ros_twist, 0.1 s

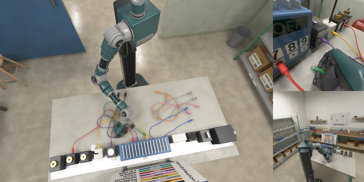R 474 -425 0, 41 -2 -91, -4 -100 0, 3, tips 18 34 106, 18 58 108, 6 45 63, -10 44 55, -22 42 51. Base. Camera 618 -411 1142, -31 23 -92, 57 82 1

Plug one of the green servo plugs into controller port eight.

twist: {linear: {x: -0.013, y: 0.005, z: 0.067}, angular: {x: 0.00, y: 0.00, z: 0.00}}
gripper: {position: 0.006}
thumb: {thumb_x: 0.000, thumb_y: -0.017, thumb_z: 0.001}
index: {index_x: -0.001, index_y: 0.010, index_z: 0.001}
middle: {middle_x: 0.000, middle_y: 0.000, middle_z: 0.000}
ring: {ring_x: 0.000, ring_y: 0.000, ring_z: 0.000}
little: {little_x: 0.000, little_y: 0.000, little_z: 0.000}
cmd_vel: {linear: {x: 0.000, y: 0.000}, angular: {z: 0.00}}
